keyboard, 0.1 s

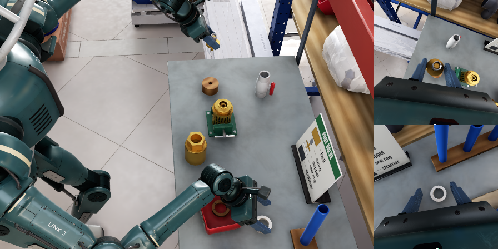R 213 1014 482, 65 75 -8, -12 -1 -99, 70. L 89 874 1005, 60 79 12, 18 1 -98, 43. Camera 1071, 1 79 61, 100 -1 0

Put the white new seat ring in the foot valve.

R> f4 L> x6
